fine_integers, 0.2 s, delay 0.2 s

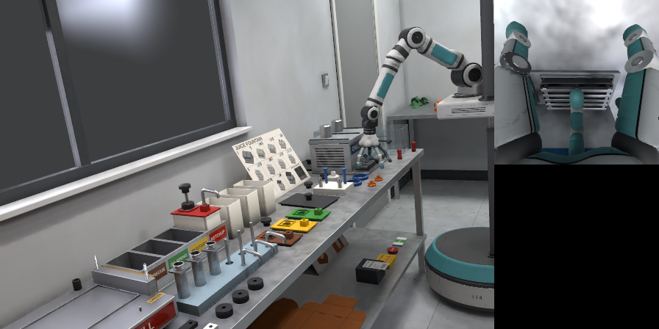R 463 370 44, 9 0 -100, 80 60 8, 123, tips 0 -106 139, 98 -32 140, 51 67 147, 11 -15 113, -79 -28 147. Base. Camera -349 2556 616, 57 -80 -21, -82 -55 -14
46271,36993,4367,13706,27347,688,12270,0,-10591,13889,9764,-3168,13972,5050,6676,14695,1095,-1483,11313,-7919,-2789,14690,0,0,0

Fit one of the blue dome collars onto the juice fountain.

46278,37018,4873,13713,27349,698,12075,0,-10464,13882,9773,-3163,13965,4819,6629,14700,1101,-1493,11312,-7822,-2606,14697,-2,-15,1
